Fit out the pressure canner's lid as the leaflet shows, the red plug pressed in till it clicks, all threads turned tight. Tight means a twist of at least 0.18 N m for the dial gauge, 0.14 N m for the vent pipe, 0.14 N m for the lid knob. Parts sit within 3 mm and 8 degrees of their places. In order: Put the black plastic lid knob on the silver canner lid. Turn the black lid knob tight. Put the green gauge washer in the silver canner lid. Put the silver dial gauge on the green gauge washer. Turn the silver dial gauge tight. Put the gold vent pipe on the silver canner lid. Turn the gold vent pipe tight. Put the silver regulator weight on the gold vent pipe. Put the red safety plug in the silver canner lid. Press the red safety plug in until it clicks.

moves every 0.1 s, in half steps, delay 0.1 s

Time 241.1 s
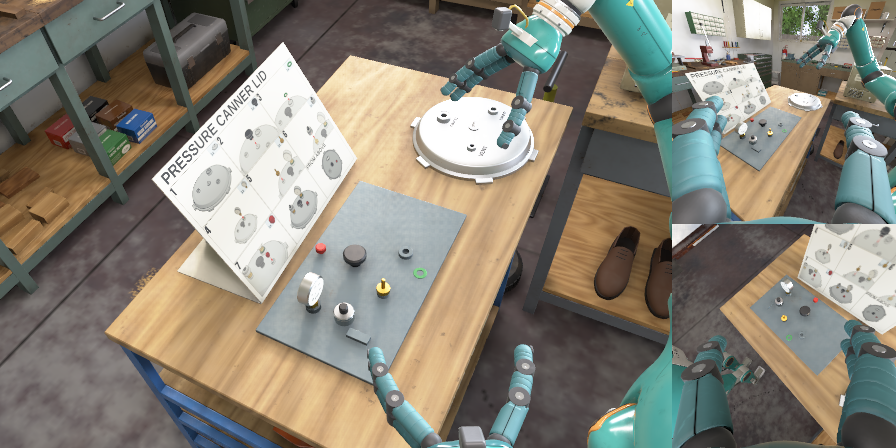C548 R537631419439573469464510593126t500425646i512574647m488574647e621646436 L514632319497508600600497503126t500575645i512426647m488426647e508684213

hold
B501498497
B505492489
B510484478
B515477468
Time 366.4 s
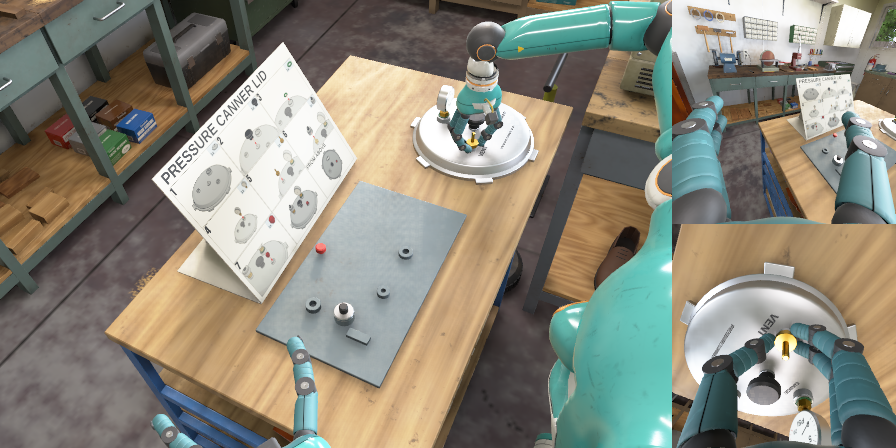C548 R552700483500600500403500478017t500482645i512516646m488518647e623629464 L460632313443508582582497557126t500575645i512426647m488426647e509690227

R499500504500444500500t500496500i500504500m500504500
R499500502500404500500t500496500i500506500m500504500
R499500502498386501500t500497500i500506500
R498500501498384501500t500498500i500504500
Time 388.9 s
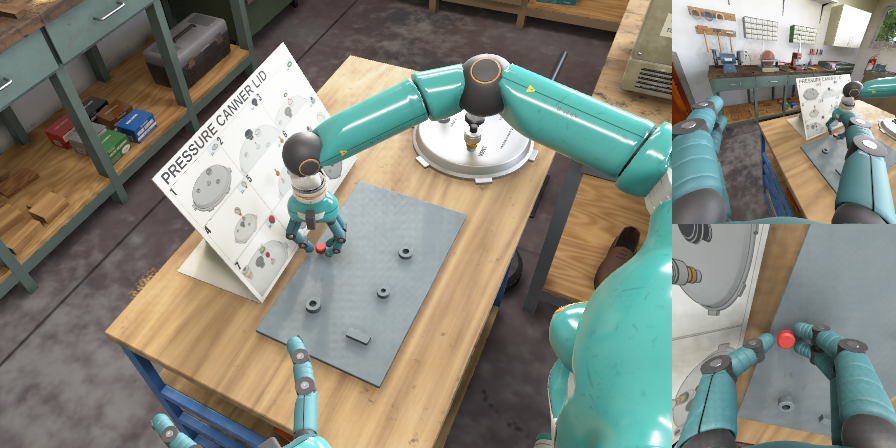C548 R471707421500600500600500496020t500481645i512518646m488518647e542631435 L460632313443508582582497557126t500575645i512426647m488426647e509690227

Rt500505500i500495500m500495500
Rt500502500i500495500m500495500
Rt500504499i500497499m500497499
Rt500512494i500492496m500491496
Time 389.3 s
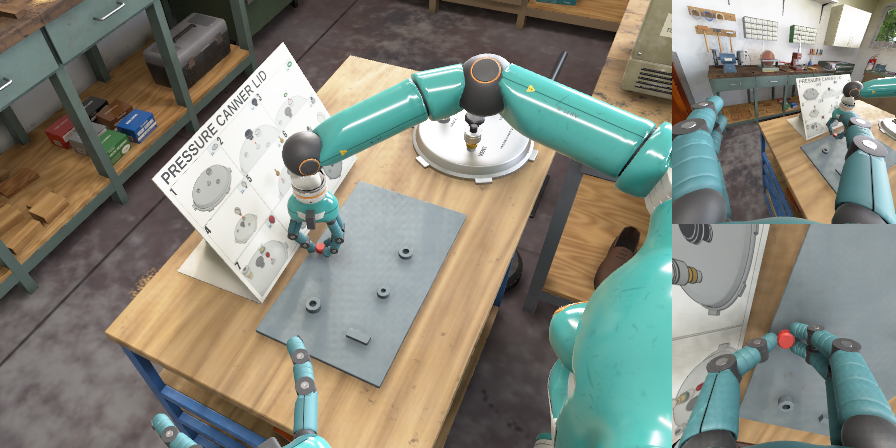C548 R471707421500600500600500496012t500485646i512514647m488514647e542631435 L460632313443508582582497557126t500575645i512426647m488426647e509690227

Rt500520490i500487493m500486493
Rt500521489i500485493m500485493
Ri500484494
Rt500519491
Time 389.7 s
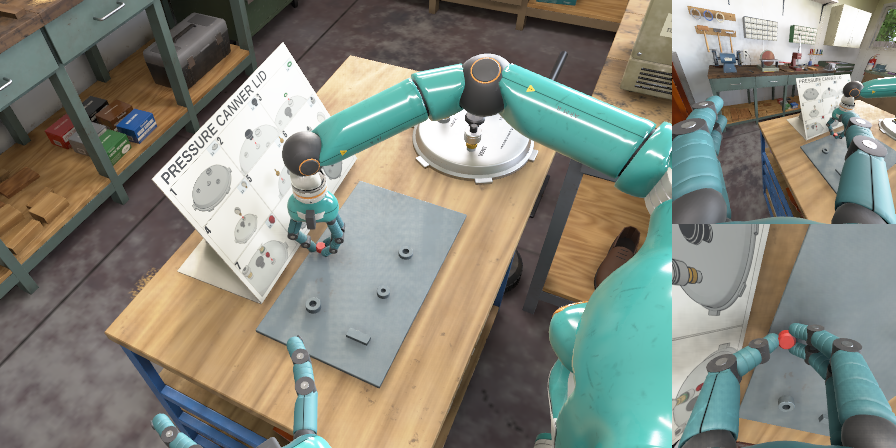C548 R471707421500600500600500496008t500487644i512513646m488512646e542631435 L460632313443508582582497557126t500575645i512426647m488426647e509690227

hold
hold
R501472502
R506444507
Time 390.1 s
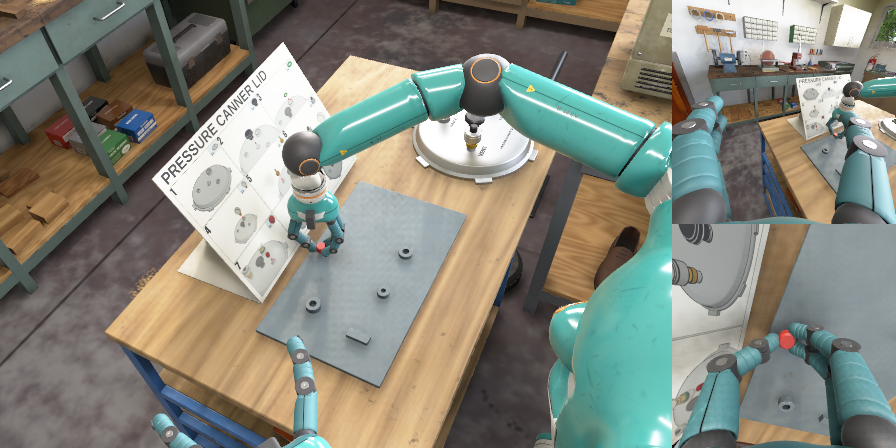C548 R471707421500600500600500496008t500487644i512513646m488512646e542631435 L460632313443508582582497557126t500575645i512426647m488426647e509690227

R529424527
R552420547500498500500
R567420563
R575428569
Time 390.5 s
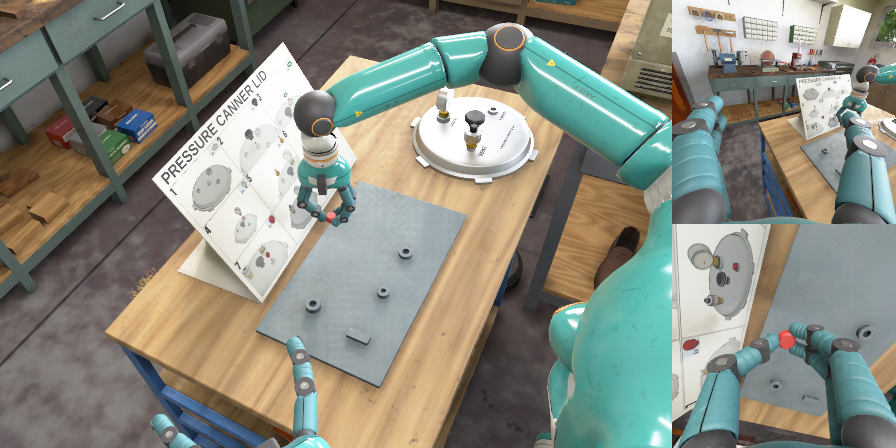C548 R479690428499600500600501497008t500487644i512513646m488512646e550622441 L460632313443508582582497557126t500575645i512426647m488426647e509690227

R578436572499498498500e581462547
R581440574e581466540
R581448576e586474535
R584458579499498498500
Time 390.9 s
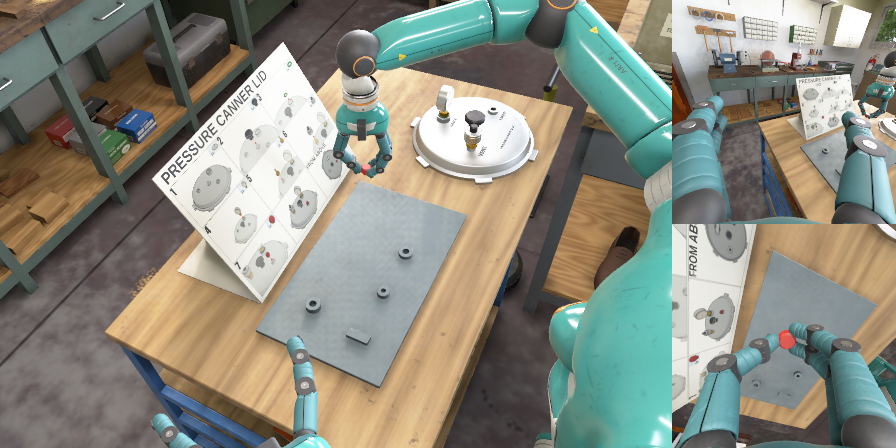C548 R496676444499600500600501498008t500488644i512513646m488512646e568613452 L460632313443508582582497557126t500575645i512426647m488426647e509690227

R590468584i500483492
R590476584
R590486584500498500500
R591494585
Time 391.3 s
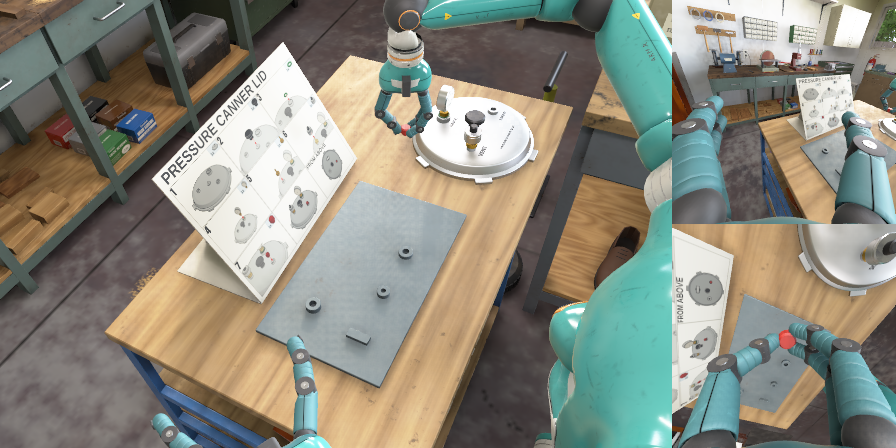C548 R513670460500600500600500499008t500488644i512513646m488511645e588612459 L460632313443508582582497557126t500575645i512426647m488426647e509690227

R591504585499498498500
R590514584499498498500
R589526582e568510503
R588536582502498499500m500489496
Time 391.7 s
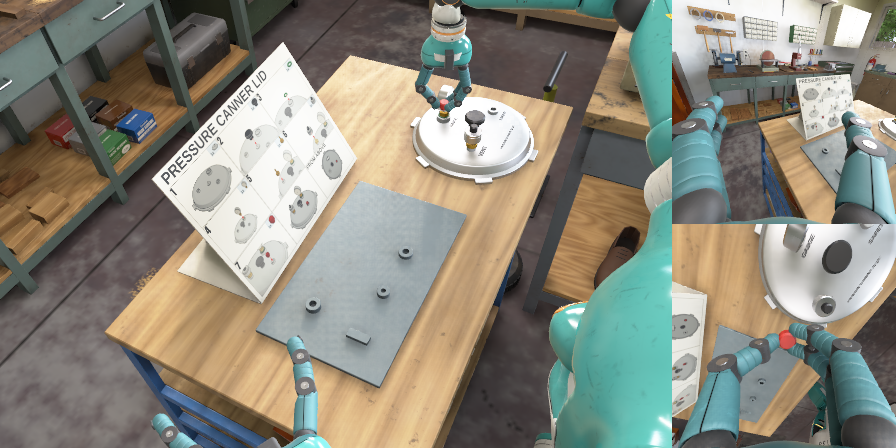C548 R536671482500600500600500501007t500488644i512513646m488510645e606615462 L460632313443508582582497557126t500575645i512426647m488426647e509690227

R584546579
R584554577499498498500
R581554576
R578554571500498500500
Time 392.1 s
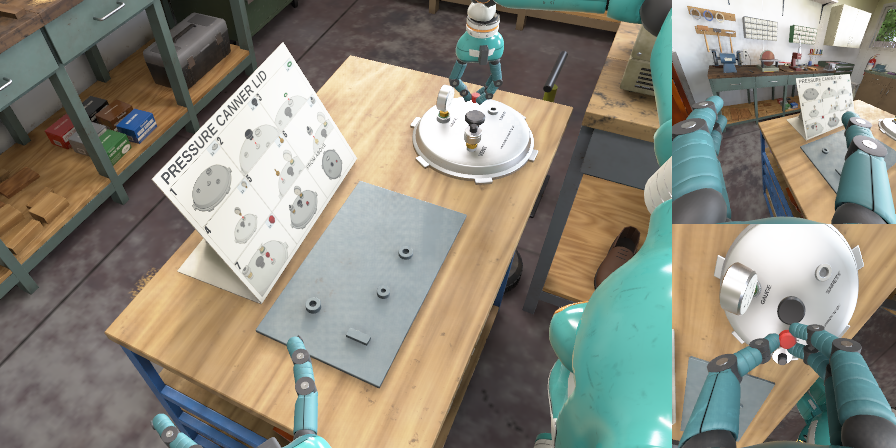C548 R554682499500600500600500502007t500488644i512514646m488511646e618618462 L460632313443508582582497557126t500575645i512426647m488426647e509690227

R560544555
R541532538
R526520524502500499500
R514510512
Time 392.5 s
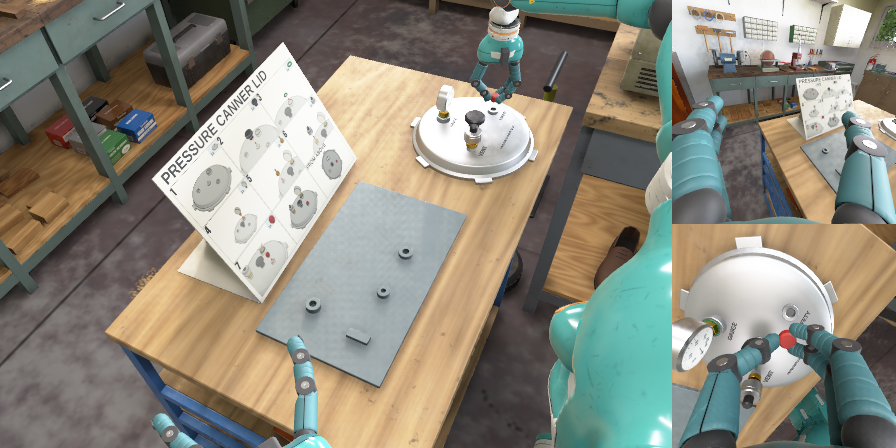C548 R566691510500600500600500503007t500488644i512514646m488511646e622621462 L460632313443508582582497557126t500575645i512426647m488426647e509690227

hold
R501500502
R500500500
hold
Ri500482491
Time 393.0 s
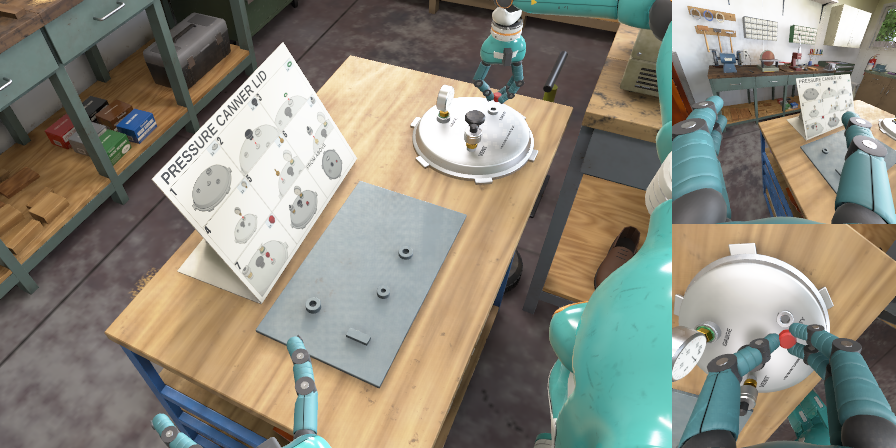C548 R567691511500600500600500503007t500488644i512514646m488511646e622621462 L460632313443508582582497557126t500575645i512426647m488426647e509690227

hold
hold
R496516507502500493500
R494532514505500488500
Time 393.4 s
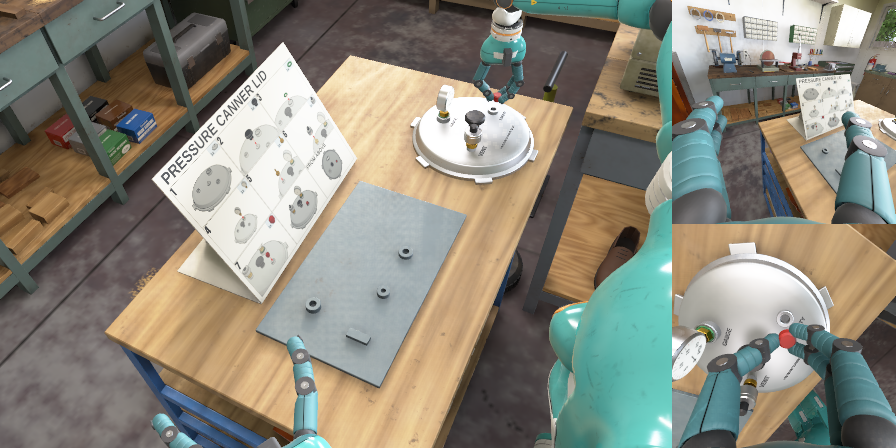C548 R567691511500600500600500503008t500488644i512514646m488511646e623621462 L460632313443508582582497557126t500575645i512426647m488426647e509690227

R495530512503500491500
R500518506
R501510502
hold
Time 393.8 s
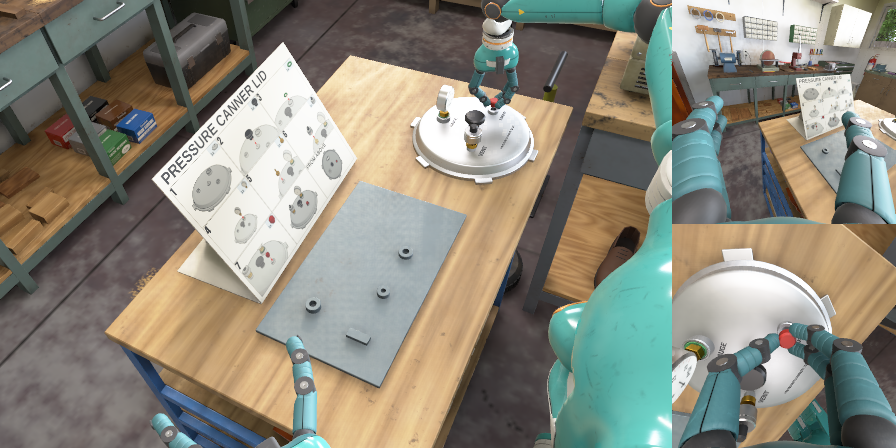C548 R567697514506600502600494503008t500488644i512513646m488511646e617623463 L460632313443508582582497557126t500575645i512426647m488426647e509690227

hold
hold
hold
R502504499
R502506499
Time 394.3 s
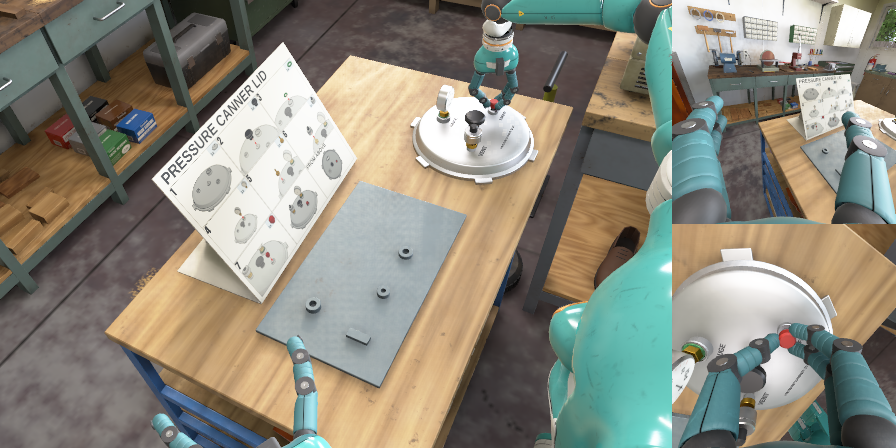C548 R567698514506600502600494503008t500488644i512513646m488511646e617623463 L460632313443508582582497557126t500575645i512426647m488426647e509690227

R500506500
R500506500
hold
hold
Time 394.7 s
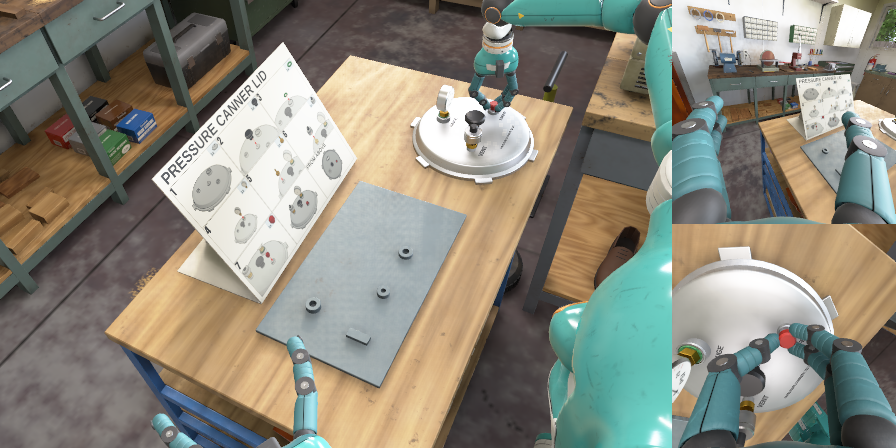C548 R567699514506600502600494503008t500488644i512513646m488511646e617623463 L460632313443508582582497557126t500575645i512426647m488426647e509690227

hold
Rt500509497i500491497m500494498
R500500500500498500500t500499500i500499500m500499500
Rt500499500i500501500m500501500
R500496500t500498500i500503500m500503500
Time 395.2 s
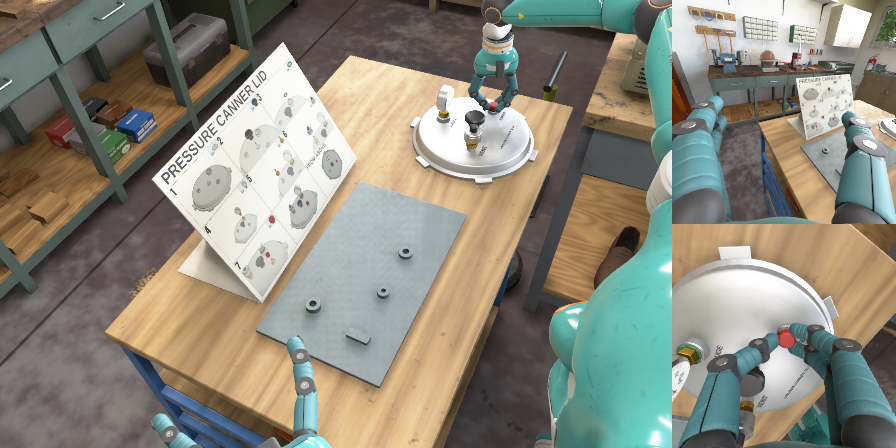C548 R567699514506600502600494503009t500487645i512514646m488512646e617623463 L460632313443508582582497557126t500575645i512426647m488426647e509690227

R500484500t500498499i500504499m500504499
R502472499t500495500i500506500m500507500
R511476501501502502500t500493500i500506500m500508500
R520488502497502505500t500495501i500503501m500505501
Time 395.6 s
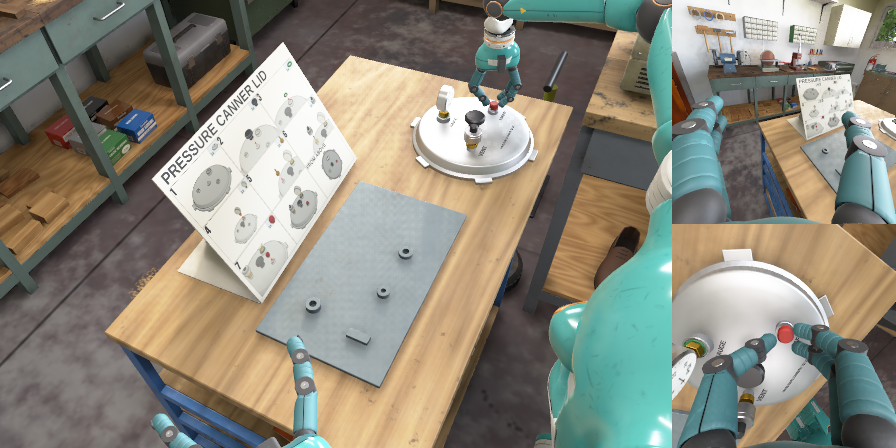C548 R567696514506600502600494504017t500483645i512518646m488516646e618623463 L460632313443508582582497557126t500575645i512426647m488426647e509690227

R530498501496500507500m500502500
R532504503497500509500
R521506502
R508506500
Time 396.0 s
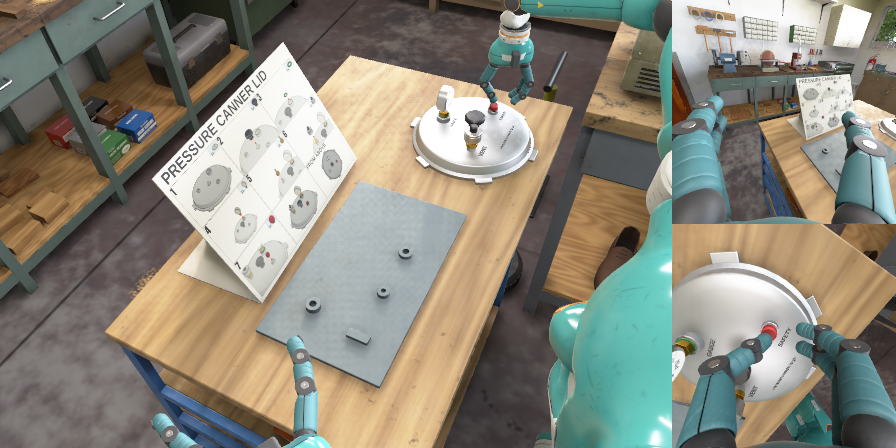C548 R573695514500600500600500503026t500478646i512521647m488521646e624622462 L461632313443508582582497557126t500575645i512426647m488426647e509690227

R502504499
hold
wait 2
R500504500
R500508500
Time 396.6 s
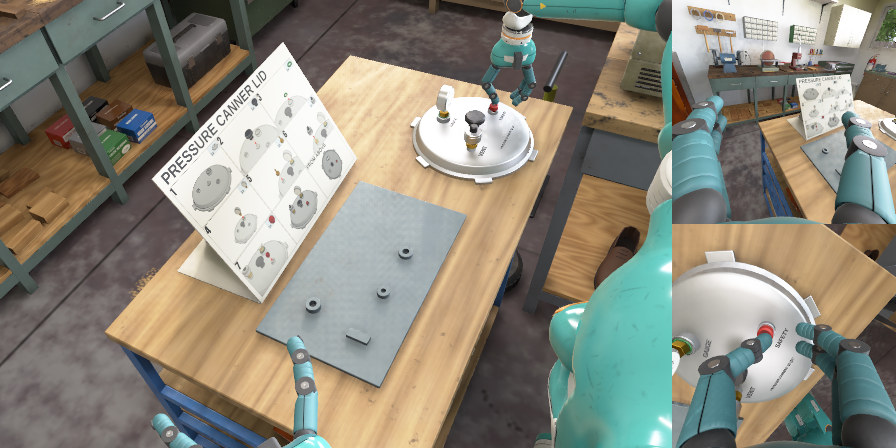C548 R574695514500600500600500503026t500478646i512521647m488521646e625622462 L460632313443508582582497557126t500575645i512426647m488426647e509690227

R500510500
R500512500
R502514501
R502518501t500498501
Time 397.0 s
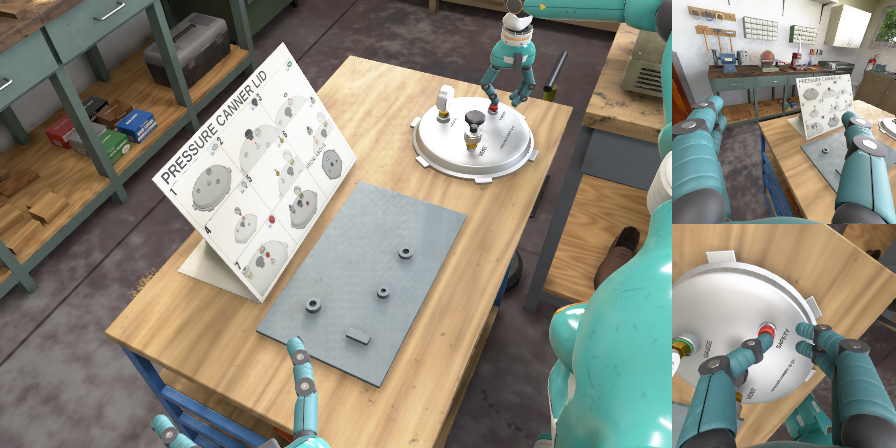C548 R573696514499600501600501503024t500480645i512521647m488521646e625622462 L460632312443508582582497557126t500575645i512426647m488426647e509690227

R504520501t500497501
R504522501
Rt500495502
hold
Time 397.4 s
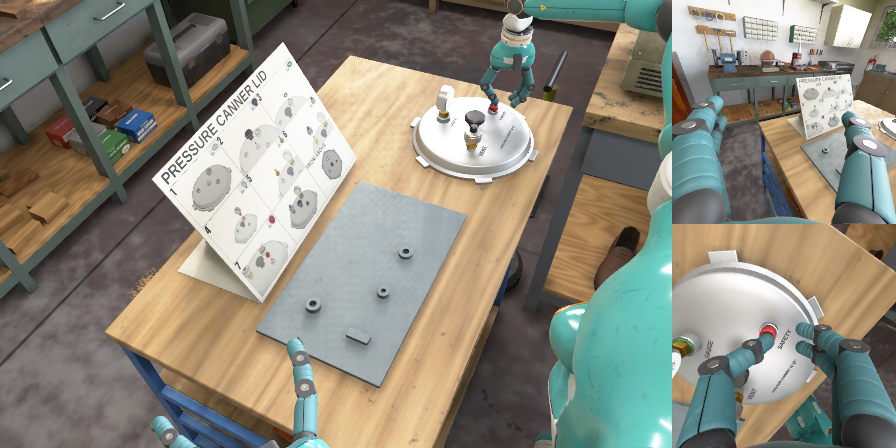C548 R573696514498600501600502503023t500481644i512521647m488521646e625622462 L460632312443508582582497557126t500575645i512426647m488426647e509690227

Rt500494503
hold
R506514500t500488503i500505500m500505500
R504490501t500477503i500513500m500514500
R502458501503498497500t500471502i500517500m500517500
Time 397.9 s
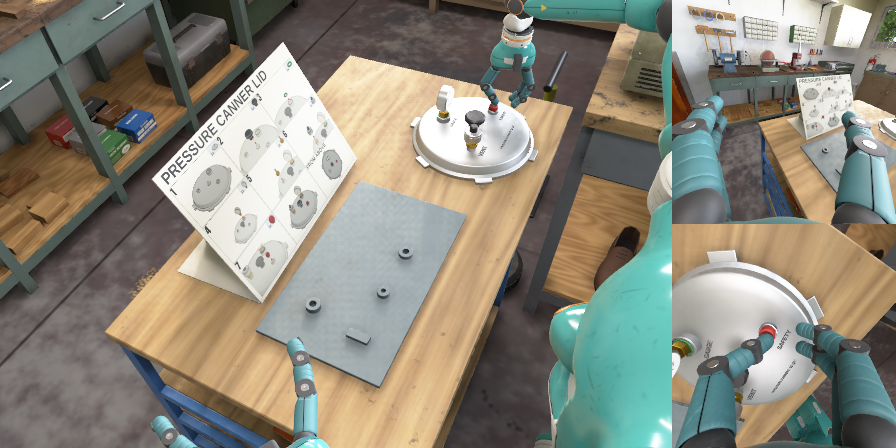C548 R573696514498600501600502503025t500479644i512522647m488521646e625622462 L460632312443508582582497557126t500575645i512426647m488426647e509690227

R497422505531492505500t500481500i500513500
R498404507560486511500t500497499
R497414511579484512500t500506499e598504458
R497434518587482511500e589504454
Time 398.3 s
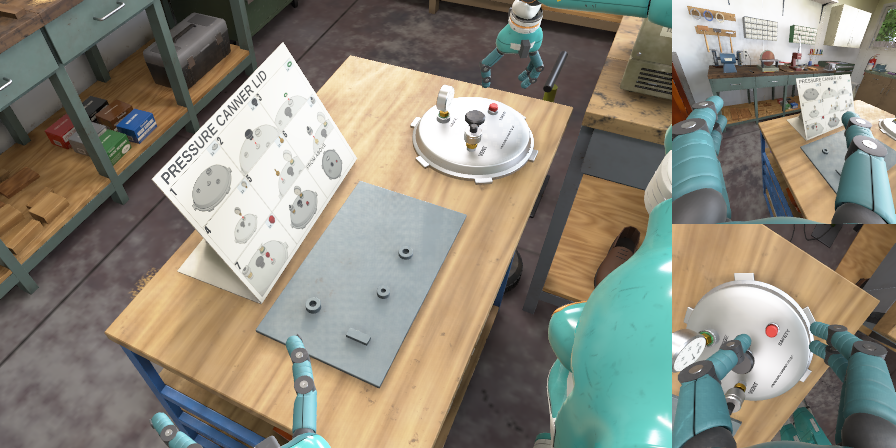C548 R573682516494597523600504509066t500454646i512537647m488537646e636620457 L460632313443508582582497557126t500575645i512426647m488426647e509690227

R493450517581484511500e565492459
R495460510565488508500
R495472506547490505500
R497486505528494502500
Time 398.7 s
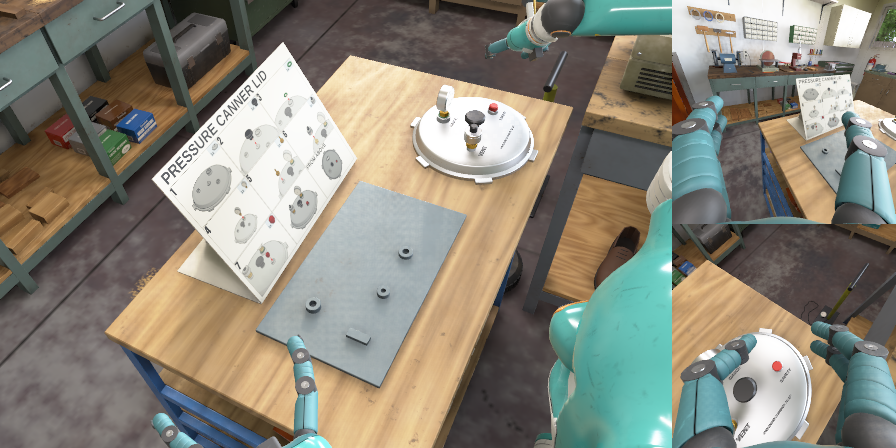C548 R573670520484571568598503520061t500460646i512538647m488538646e651620449 L461632313443508582582497557126t500575645i512426647m488426647e509690227

R499494504513498500500
R501498502
hold
hold
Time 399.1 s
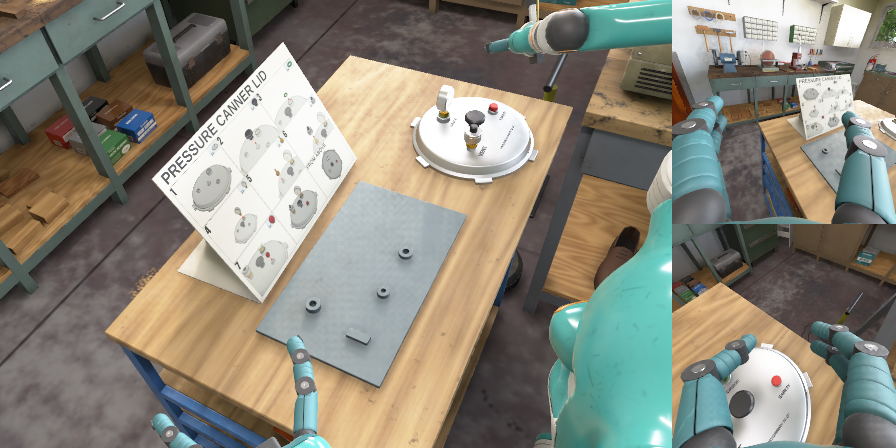C548 R572666521480557580597500524060t500460646i512538647m488538646e652620448 L460632313443508582582497557126t500575645i512426647m488426647e509690227

hold
hold
hold
hold
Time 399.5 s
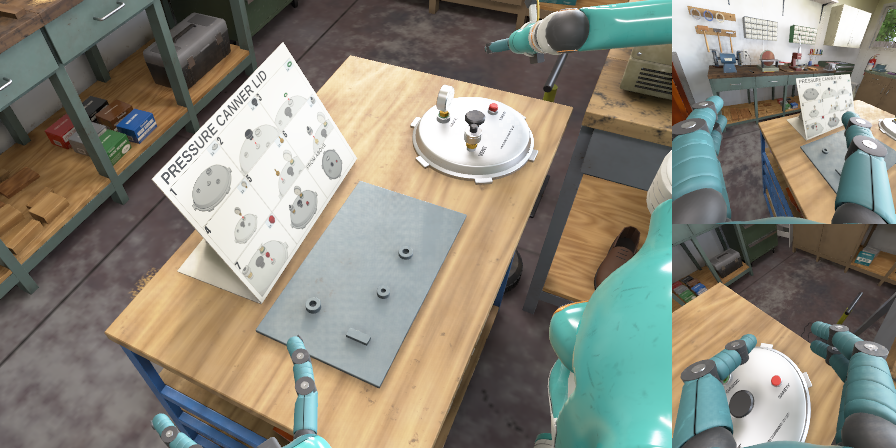C548 R572666521480557580597500524060t500460646i512538647m488538646e652620448 L460632313443508582582497557126t500575645i512426647m488426647e509690227

hold
hold
hold
hold
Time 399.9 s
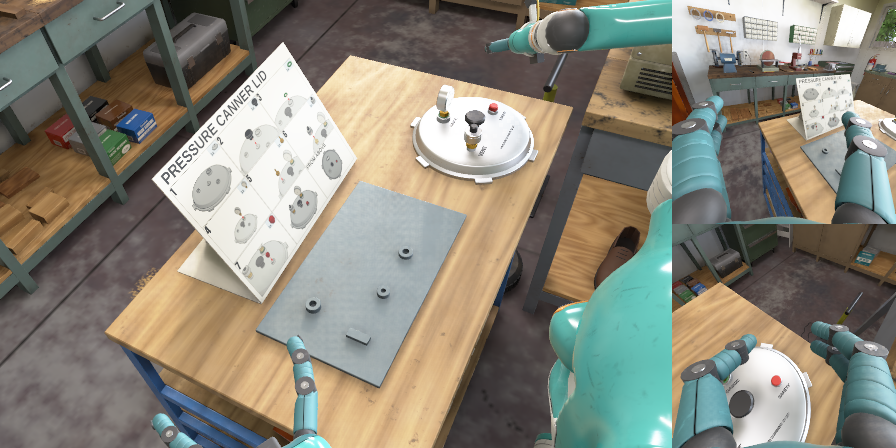C548 R572666521480557579597500524060t500460646i512538647m488538646e652620448 L460632313443508582582497557126t500575645i512426647m488426647e509690227

done
